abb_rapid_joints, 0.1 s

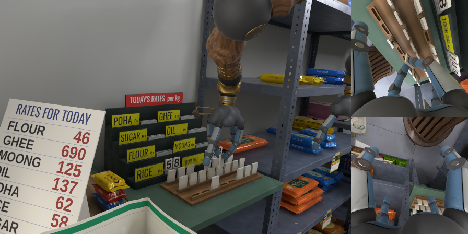R joints 25 45 -104 113 43 -97 1, 399 79 181, 0 0 -100, 0 100 0, 195, tips 0 -110 179, 109 0 179, 0 109 179, -109 0 179. L joints 89 61 -116 103 55 -75 -107, 493 484 119, -1 0 -100, 68 73 -1, 3, tips 0 12 179, 130 0 170, 0 -11 180, -130 0 170. Torso joints 592. Base. Camera -397 847 436, 96 -20 -20, -19 -98 7
T_ROB_R: MoveAbsJ [25.5,44.6,-104.4,113.3,43.2,-97.0,0.9], vmax, fine, tool0;
T_ROB_R: g_MoveTo 195.4;
T_ROB_R: Set_thumb [0.0,-109.6,178.9];
T_ROB_R: Set_index [109.4,0.0,179.0];
T_ROB_R: Set_middle [0.0,109.4,179.0];
T_ROB_R: Set_ring [-109.4,0.0,179.0];
T_ROB_L: MoveAbsJ [89.0,60.9,-116.0,102.9,54.7,-74.8,-107.3], vmax, fine, tool0;
T_ROB_L: g_MoveTo 2.7;
T_ROB_L: Set_thumb [0.0,11.7,179.2];
T_ROB_L: Set_index [130.1,0.0,169.8];
T_ROB_L: Set_middle [-0.1,-10.6,179.6];
T_ROB_L: Set_ring [-130.2,0.0,169.8];
Set_torso [592.2];
Set_base [0.0,0.0,0.0];

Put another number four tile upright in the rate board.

T_ROB_R: MoveAbsJ [25.5,44.6,-104.4,113.4,43.2,-97.0,0.9], vmax, fine, tool0;
T_ROB_L: MoveAbsJ [90.4,57.9,-111.5,101.1,53.5,-78.6,-91.6], vmax, fine, tool0;
T_ROB_L: g_MoveTo 0.0;
T_ROB_L: Set_thumb [0.0,6.8,176.7];
T_ROB_L: Set_index [128.2,0.0,171.1];
T_ROB_L: Set_middle [-0.1,-3.4,175.9];
T_ROB_L: Set_ring [-128.2,0.0,171.1];
Set_base [0.0,-0.1,0.0];
